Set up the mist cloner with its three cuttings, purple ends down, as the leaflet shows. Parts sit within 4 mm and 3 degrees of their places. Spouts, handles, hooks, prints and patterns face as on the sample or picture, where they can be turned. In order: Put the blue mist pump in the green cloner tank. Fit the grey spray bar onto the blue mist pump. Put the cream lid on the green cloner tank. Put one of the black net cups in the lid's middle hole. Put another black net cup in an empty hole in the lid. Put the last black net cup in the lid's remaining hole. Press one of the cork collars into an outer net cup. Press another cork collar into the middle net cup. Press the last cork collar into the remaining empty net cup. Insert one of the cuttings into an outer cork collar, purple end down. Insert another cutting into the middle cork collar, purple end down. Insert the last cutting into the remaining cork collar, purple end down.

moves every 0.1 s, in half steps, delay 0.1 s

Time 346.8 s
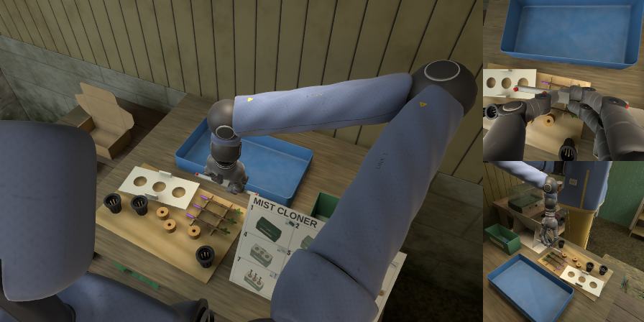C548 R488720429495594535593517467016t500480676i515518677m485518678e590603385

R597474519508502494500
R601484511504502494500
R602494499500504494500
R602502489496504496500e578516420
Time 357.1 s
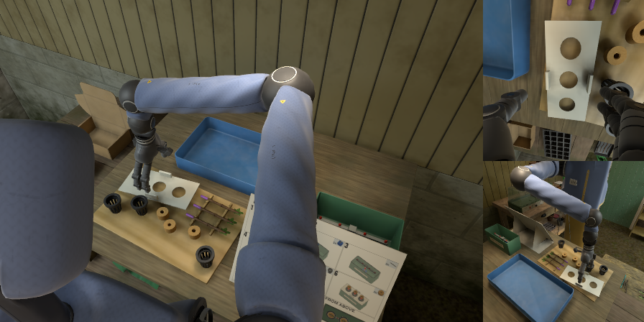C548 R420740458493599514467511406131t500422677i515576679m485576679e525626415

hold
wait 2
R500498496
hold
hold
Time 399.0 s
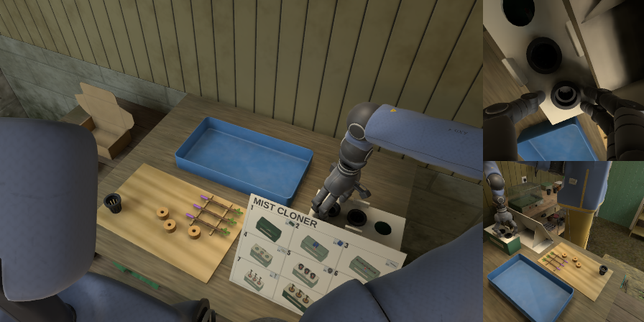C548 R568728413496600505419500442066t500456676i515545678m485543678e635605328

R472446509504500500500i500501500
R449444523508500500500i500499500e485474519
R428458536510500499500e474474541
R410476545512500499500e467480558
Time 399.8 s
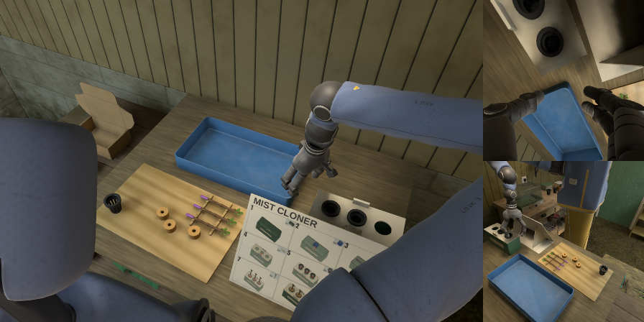C548 R544715426498598518419508442070t500453676i515546678m485545678e624595345

R404484545516498499500e451490565
R402484545514500501500e447492565
R402486545514500501500e445494563
R404486543514500501500e441494561
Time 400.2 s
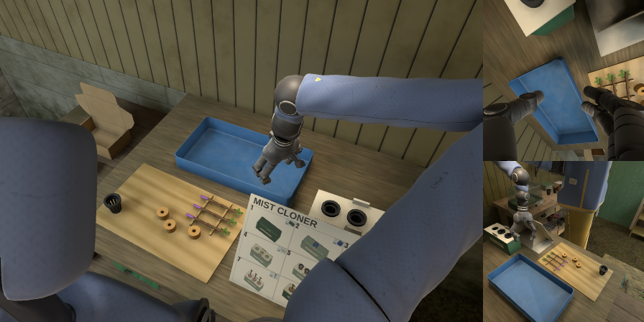C548 R523712437498596528419515443070t500453676i515546678m485545678e611592361

R402484539512500501500e439498561
R402486535512498501500e435498559
R399490531510498503500e435498555
R395490529508498504500e435500553
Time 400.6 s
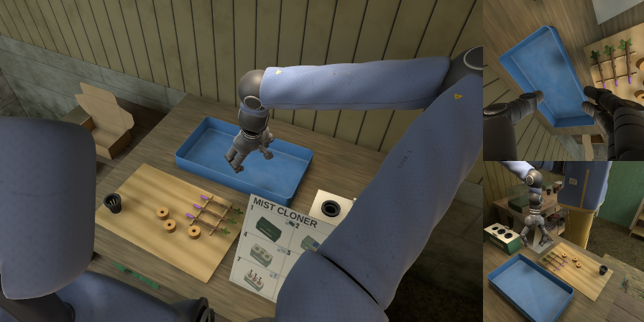C548 R502710447497593536419519444070t500453676i515546678m485545678e596589375

R395494521506498506500e433506552
R395496513502498506500e430510550
R394502505500498506500e430512548
R392510498498498506500e428514546
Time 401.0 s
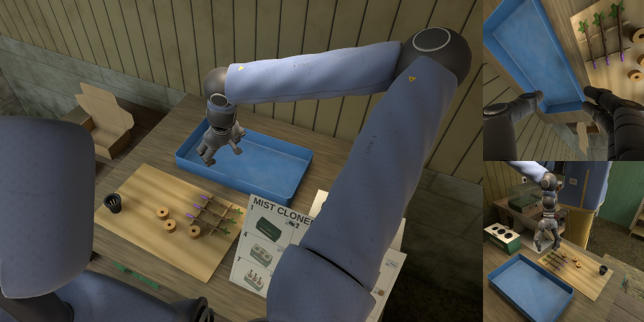C548 R479709453494592540419519444070t500453676i515546678m485545678e579589388

R393516489496498504500e424518546
R395518485494498502500e422520544
R397522481494498502500e420524542
R399526479492500502500e420524538
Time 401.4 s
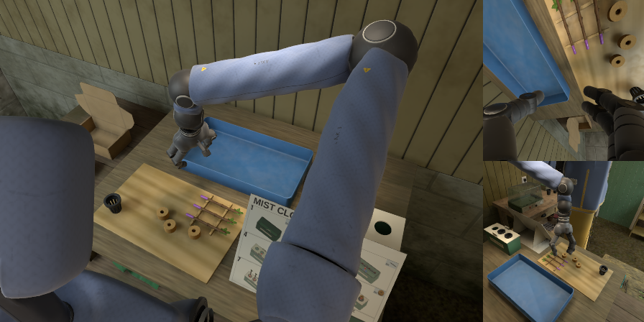C548 R453713451491593536419514443070t500453676i515546678m485545678e556592401

R399528475492500502500e416528536
R400530473492498502500e418530532
R402532471492498500500e417532530
R402532471492498500500e415532526
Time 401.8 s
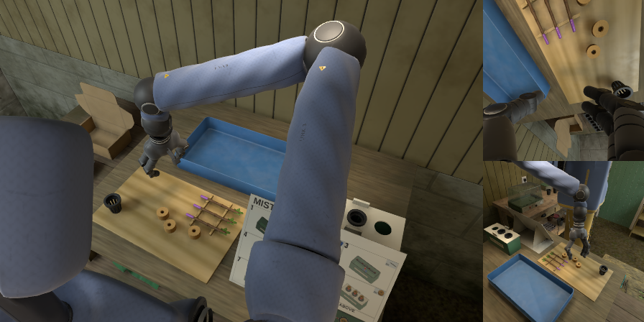C548 R431720446489595530419510441070t500453676i515546678m485545678e537597408

R400534471490498501500e415538524
R400534471490498501500e415538520
R400532471492500502500e415538516
R402534471492500502500e417540512
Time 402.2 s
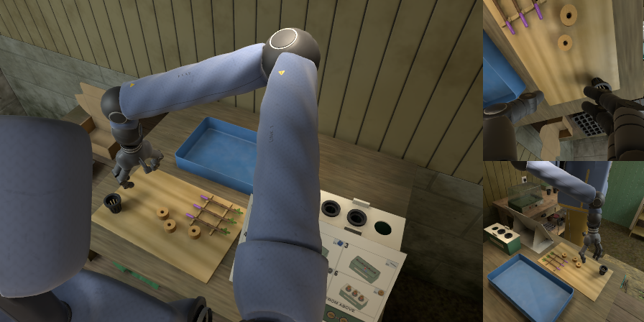C548 R413727441489597524420506440070t500453676i515546678m485545678e522602412

R408530473492498500500e416536508
R417528474492498500500
R437520481
R461512488496500502500
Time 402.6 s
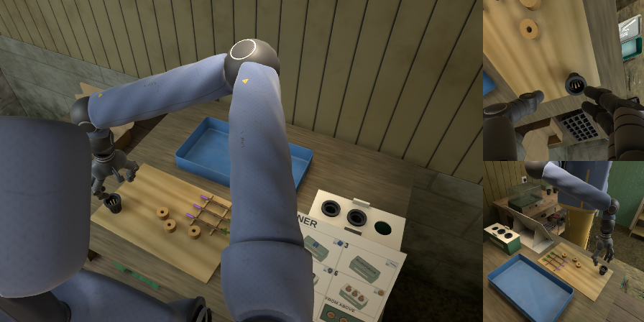C548 R391735435489598517420501439070t500453676i515546678m485545678e500611414

R482504493
R494500496
hold
hold
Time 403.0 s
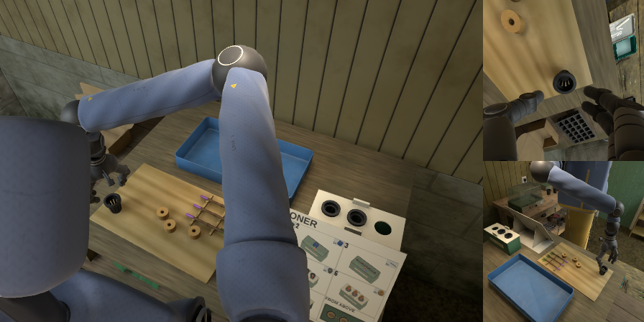C548 R387736434488598515420500440070t500453676i515546678m485545678e498613414

hold
hold
R500500498
R502500496
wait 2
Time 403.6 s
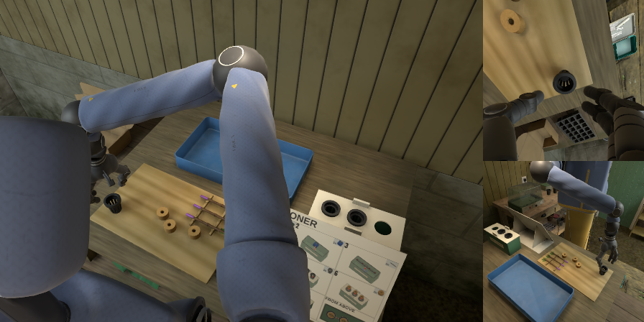C548 R387737434488598515420500440070t500453676i515546678m485545678e499613414

hold
R498512498496498496500
R498528500492498490500
R496542500487500489500
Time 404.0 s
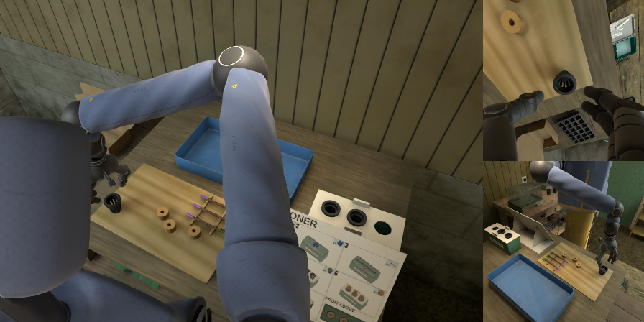C548 R387739433489599513421500439070t500453676i515546678m485545678e496615414

R496546498487500489500
R498540498492500492500e470528500
R500530498e480516499
R502516498e494512500
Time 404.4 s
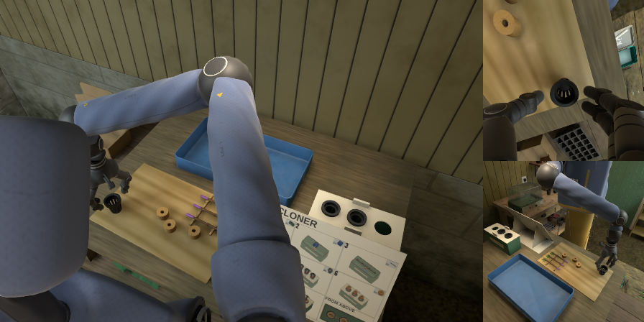C548 R387748434496600505421500439070t500453676i515546678m485545678e489620414

R500502498
R500498498500500500500
Rt500504500i500496500m500496500
Rt500512500i500488500m500488500
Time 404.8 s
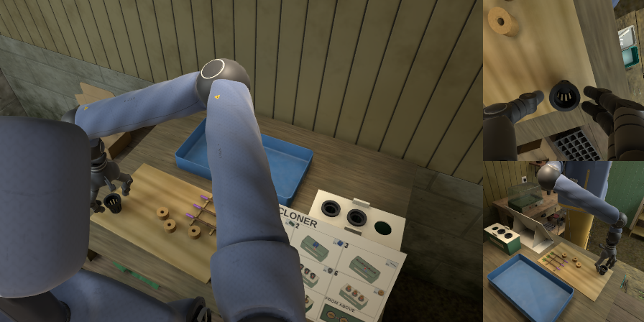C548 R387750434496600505421500439070t500453676i515546678m485545678e489620414

Rt500512500i500488500
Rt500502500i500498500m500498500
R500496498t500505499i500496499m500496499
Rt500509498i500493498m500493499
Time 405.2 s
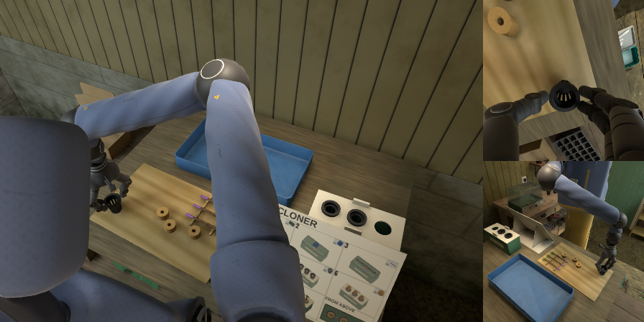C548 R387750434496600505421500439052t500462677i515536679m485537678e489621414

Rt500513497i500490498m500490498
hold
Rt500512497i500491498m500490498
Ri500491498
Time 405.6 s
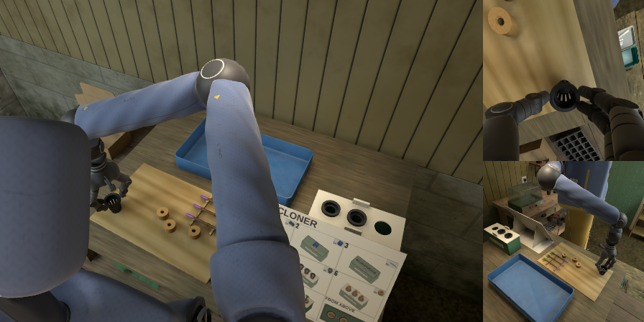C548 R387749434496600505421500439048t500464676i515535678m485535678e489620414

Rt500511498
R500494498
R500480498
R502460498
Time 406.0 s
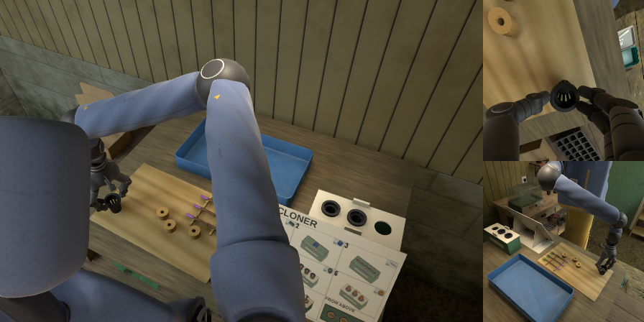C548 R387749434496600505421500439047t500465676i515534678m485535678e489620414

R514444495502500500500
R532434492504500500500
R555432487506500502500e564450499
R579436484508500502500e584444496
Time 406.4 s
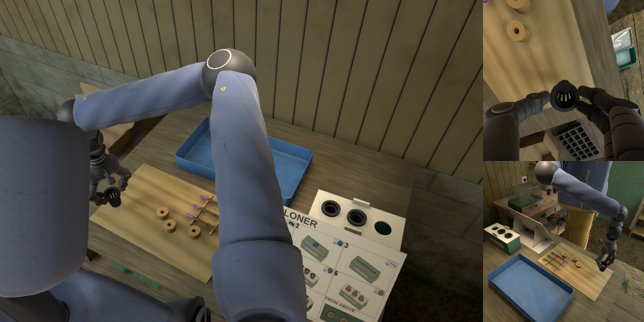C548 R392737433496600508421501439047t500465676i515534678m485535678e498610414

R591438481508500502500
R591438481508500502500
R589438483508502502500
R589440481508502500500
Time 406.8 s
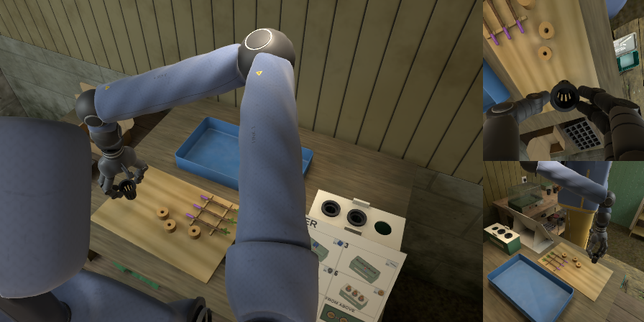C548 R409725430494599514421504439047t500465676i515534678m485535678e515601412

R589440481508500500500e591448473
R587440482508500500500
R587438482508502500500
R587438482508502500500
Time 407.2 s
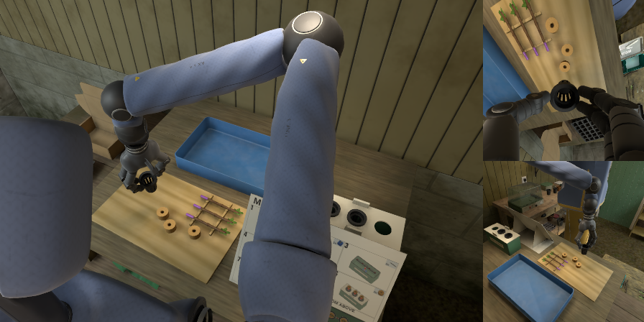C548 R432710426493597522420508440047t500465676i515534678m485535678e541587404

R587440484508500500500
R589440483508500500500e600460449
R589442481508502500500e599462445
R591444481508502500500e599468439
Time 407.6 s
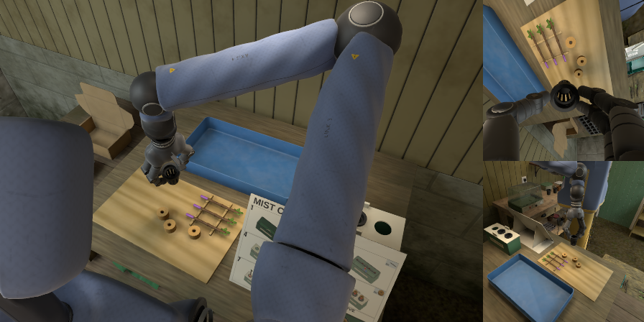C548 R449699423492596528420511441047t500465676i515534678m485535678e557581396

R593448483508500498500e601478437
R593454483506500498500e599484433
R595460481506502498500e599488429
R599466481506502496500e594494425
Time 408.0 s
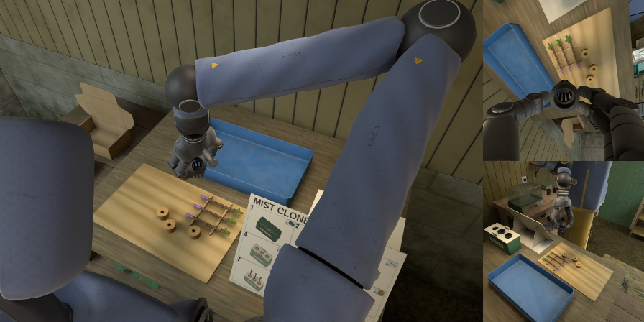C548 R473686418493593535419515443047t500465676i515534678m485535678e584574377

R601474481504502494500e592504425
R601482481502502492500e586504424
R603492481500502492500e574484414
R603500481498502492500e572490412
